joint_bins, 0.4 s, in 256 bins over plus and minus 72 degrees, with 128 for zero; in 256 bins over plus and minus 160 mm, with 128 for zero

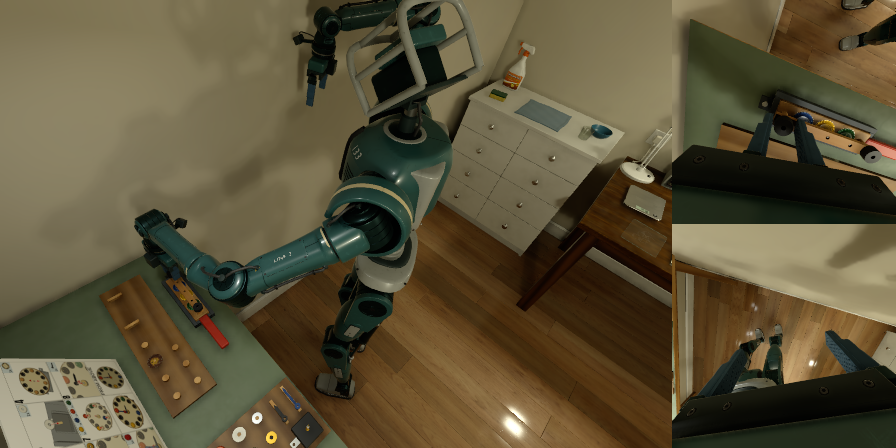R joints -2 133 28 122 133 -81 42, 328 -267 1274, 8 -2 -100, 0 -100 2, 110. L joints 59 34 -63 63 -116 86 -86, 563 281 912, -1 0 -100, -94 34 0, 31. Torso joints 507. Base. Camera 31 741 1810, 11 -67 -73, -95 -28 11

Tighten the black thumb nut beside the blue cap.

128 128 128 128 128 128 128 255 123 126 139 129 120 132 210 71 128 128 128 128
